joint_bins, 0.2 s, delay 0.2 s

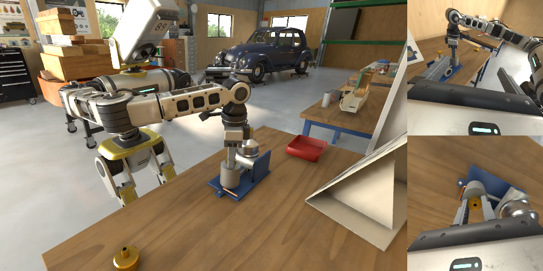R joints 94 5 -84 64 -89 97 -157, 513 5 980, 0 0 -100, -59 81 0, 28. L joints -11 50 56 143 -52 71 -22, 272 211 1146, 44 -88 -19, -90 -44 -4, 110. Torso joints 374. Base. Camera 808 -442 1317, -60 67 -43, 74 67 0

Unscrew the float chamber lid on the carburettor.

128 128 128 128 128 128 133 100 128 128 128 128 128 128 128 255 128 128 128 128
